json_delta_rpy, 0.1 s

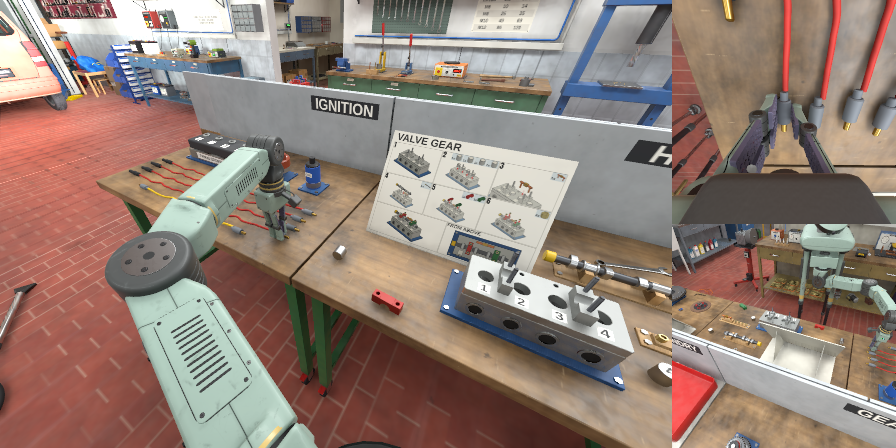R 742 365 23, 0 0 -100, 98 -21 0, 17. Base. Head 18 38. Camera 238 27 504, 75 24 -62, 31 -95 0

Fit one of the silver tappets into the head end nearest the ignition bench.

{"arm": {"grip": 0.23}}
